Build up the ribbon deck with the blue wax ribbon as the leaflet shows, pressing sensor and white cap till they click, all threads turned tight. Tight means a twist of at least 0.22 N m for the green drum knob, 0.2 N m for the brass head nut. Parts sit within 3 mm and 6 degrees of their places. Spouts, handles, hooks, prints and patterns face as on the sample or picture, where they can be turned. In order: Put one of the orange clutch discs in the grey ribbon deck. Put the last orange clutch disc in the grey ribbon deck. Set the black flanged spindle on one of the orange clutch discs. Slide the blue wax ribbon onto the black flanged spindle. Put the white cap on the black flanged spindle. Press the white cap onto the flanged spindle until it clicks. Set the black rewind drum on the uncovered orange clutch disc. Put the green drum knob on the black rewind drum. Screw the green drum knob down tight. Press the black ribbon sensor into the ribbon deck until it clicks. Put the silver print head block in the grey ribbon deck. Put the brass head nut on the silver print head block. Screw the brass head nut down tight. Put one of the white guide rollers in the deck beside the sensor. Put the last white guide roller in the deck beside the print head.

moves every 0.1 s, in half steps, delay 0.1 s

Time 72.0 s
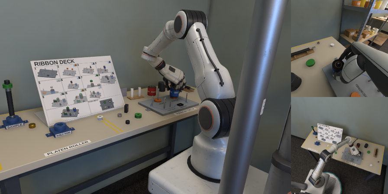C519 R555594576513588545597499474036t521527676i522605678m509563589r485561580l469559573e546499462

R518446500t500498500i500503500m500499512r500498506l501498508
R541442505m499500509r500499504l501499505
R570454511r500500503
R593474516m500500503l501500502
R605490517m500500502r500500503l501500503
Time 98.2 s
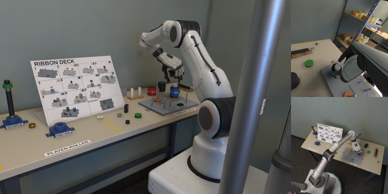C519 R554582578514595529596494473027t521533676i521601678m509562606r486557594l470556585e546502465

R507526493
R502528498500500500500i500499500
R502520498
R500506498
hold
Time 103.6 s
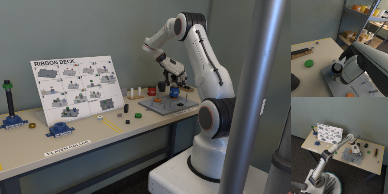C519 R555584577512593534597497474042t521522677i522610678m509562605r486558591l469555584e546501464

R483462544504486499500r500500502
R476480566506478501500r500499502
R470490582508472501500
R471498588508468501500
R471500588510466503500
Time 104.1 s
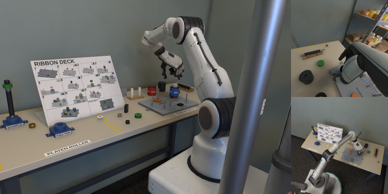C519 R549579594505592538600498491041t521523677i522610678m509562605r486557593l470555585e545508470

R474504582510468503500
R475510576510470503500
R478520563510474503500
R482528553508478503500
R488532534506484503500
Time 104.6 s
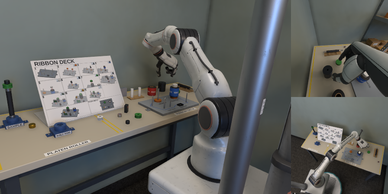C519 R542583614493590544598499518041t521523677i522610678m509562605r486557593l470555585e545518477

R494534519506490503500
R499526506504494501500
R500520500
R500510498502498500500
hold
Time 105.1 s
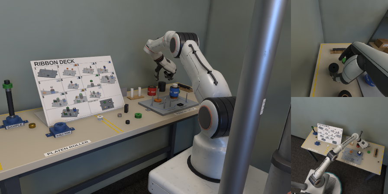C519 R540591618488589545597500525041t521523677i522610678m509562605r486557593l470555585e545519478

hold
hold
R502498498
hold
R502496498
R502496498
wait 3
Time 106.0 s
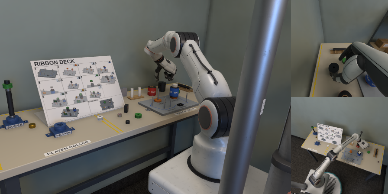C519 R540590619488588545597500525041t521523677i522610678m509562605r486557593l470555585e545519478

R497508510
R493518521
R495532521
R496534513
R499530504
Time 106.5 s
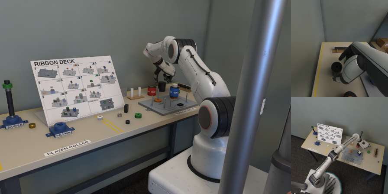C519 R539597623488589545597500525041t521523677i522610678m509562605r486557593l470555585e544527482

R500520500
R500510498
hold
hold
hold
hold
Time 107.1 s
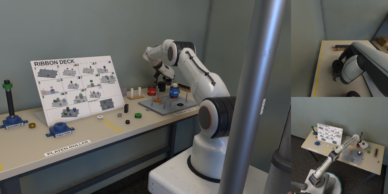C519 R539600623488588545597500525041t521523677i522610678m509562605r486557593l470555585e544528483

hold
R499496496
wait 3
Rt500506500i499495500
hold
Ri500494500
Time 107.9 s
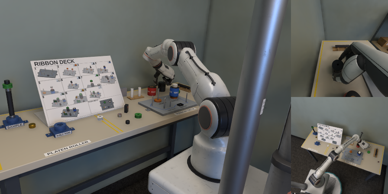C519 R539600623488588545597500525036t521527677i521607678m509562605r486557593l470555585e544528483

Rt500504500i500494500
Rt500504500i500494500
Rt500504500i500494500
Rt501500500i500498500
Rt501508499i501490498m500500498r500500499l500500498
Rt501517497i502482496m500500495r500500496l501500496
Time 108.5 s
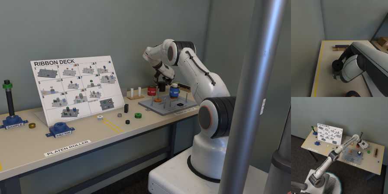C519 R539600623488588545597500525030t521530677i521602679m509561605r486557593l470555585e544528483

Rt502524495i503477494
Rt501523495m500500495r500500496l501501496
Rt501524494i502477494m500500496r500500496l501501496
Ri502477494m500500496r500501496
Rm500500496r500501496l500501497
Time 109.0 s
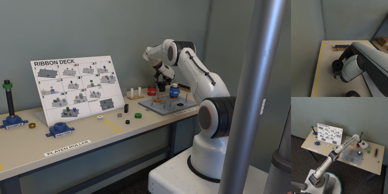C519 R539600623488588545597500525027t521532677i521600678m509562598r486557587l470556578e544528483

Rm500500496r500501496l500501497
R500486498m500500496r500501496l500501497
R499466496m500500496r500501496l500501497
R499440492500498502500
R500420484500496502500m500502497r499502498l500501498
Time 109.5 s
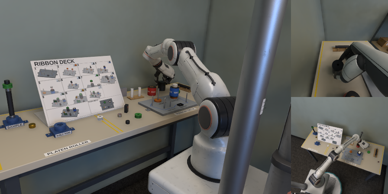C519 R539596623488588545597500525027t521532676i521600678m509562591r486558581l470558574e544525481

R500410468500496500500
R496408450500494498500
R489420431500494500500t501523495r500502499l500501499
R489436413500494500500
R487456401498492500500
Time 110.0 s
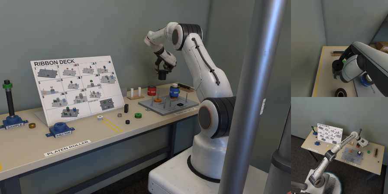C519 R537574611485588546595500530028t521532677i520600678m509564589r486561580l469559572e547503466

R485472395498492500500
R484486393498494498500
R484496391498494498500
R486500391498492500500
R487500395498492500500
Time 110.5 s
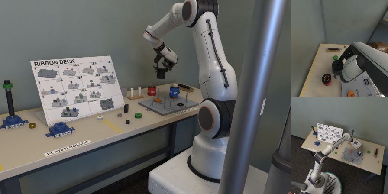C519 R533568583483588545593499537028t521532677i520600678m509564589r486561579l469560572e552484442

R488502403496494501500
R487504417496496501500
R491510433
R493516448498498500500
R495522464
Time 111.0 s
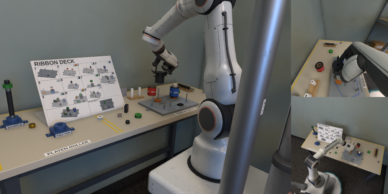C519 R530570560481588544591500541028t521532677i520600678m509564589r486561579l469560572e556478426

R498520482
R499514494498498500500
R500506498
hold
hold
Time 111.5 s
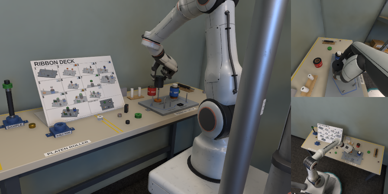C519 R529574556480588543591500542028t521532677i520600678m509564589r486561579l469560572e556478426

hold
hold
Rt500524494
R502500500
hold
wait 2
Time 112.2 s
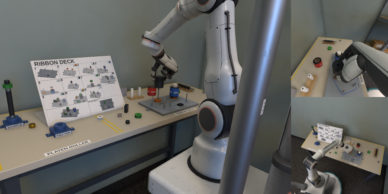C519 R529574557480588543591500542028t519532676i520600678m509564589r486561579l469560572e556478426

R502500500
R502504502498500500500
R500506502
R500508500
R500508500500500502500
R502508500
